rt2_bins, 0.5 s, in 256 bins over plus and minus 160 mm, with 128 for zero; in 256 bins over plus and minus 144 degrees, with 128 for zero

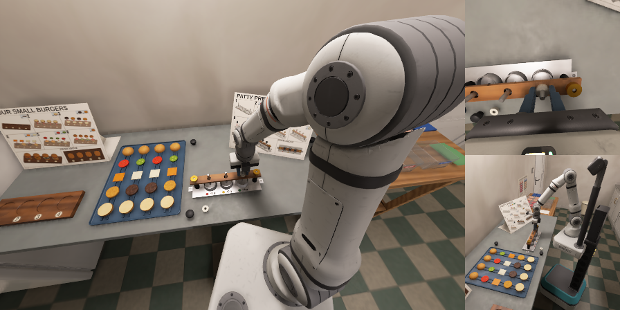R 362 217 100, 1 0 -100, 38 -93 0, 27. Base. Head 15 52. Camera -3 169 684, 60 16 -78, 25 -97 0

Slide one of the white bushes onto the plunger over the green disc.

0 128 128 125 128 128 128 158 128 128 128 128 128
